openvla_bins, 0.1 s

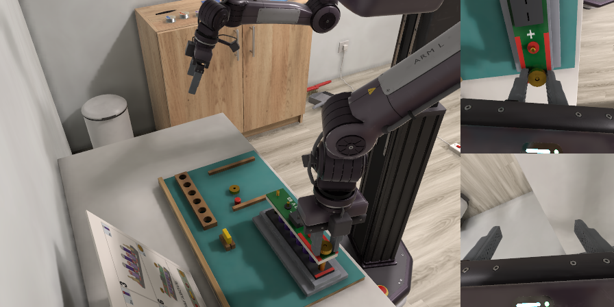R -116 -222 1213, -34 77 54, 11 60 -79, 110. L 179 174 751, 4 79 61, 97 -17 16, 26. Base. Camera 717, -3 -79 -61

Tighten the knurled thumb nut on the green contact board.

128 128 128 128 128 128 255 128 128 128 128 129 128 0 128 128 128
